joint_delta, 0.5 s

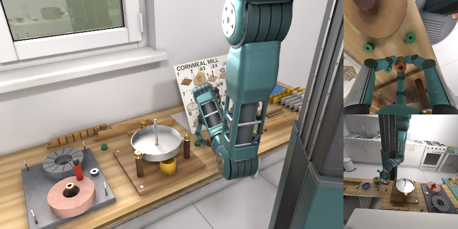R joints 67 -5 118 -27 -82 -139, 155 -304 27, 0 0 -100, 37 93 0, 19, tips 0 -18 152, 15 9 152, -15 9 152. Torso joints 700. Base. Camera 140 552 633, 16 -85 -50, -98 -18 -2

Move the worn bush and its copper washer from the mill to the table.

R500491450495552528485t500512494i484490491m516490491 B500500500
